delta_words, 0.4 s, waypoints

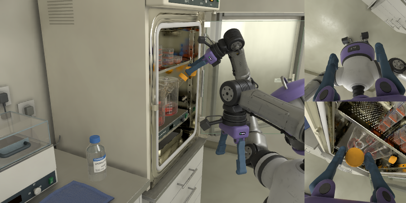R 166 203 1123, -73 59 33, 29 -17 94, 50. L 230 399 694, 0 100 0, -27 0 96, 100. Camera 607, 0 30 95, 100 1 0

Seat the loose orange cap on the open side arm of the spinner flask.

R right 8 up 19 away 25 tipaway 1 tipleft 1 close 20 L right 0
